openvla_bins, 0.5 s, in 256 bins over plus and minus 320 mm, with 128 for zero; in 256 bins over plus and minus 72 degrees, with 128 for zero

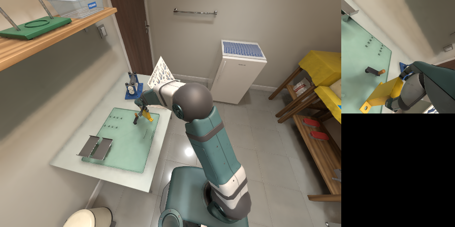R -192 -34 811, 13 45 89, -80 -48 36, 37, tips 15 11 124, 16 81 126, 7 45 63. Base. Camera 803, 0 -60 -80

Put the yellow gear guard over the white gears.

105 147 95 128 118 116 58 128 128 128 128 128 128 128 128 128 128 128 128
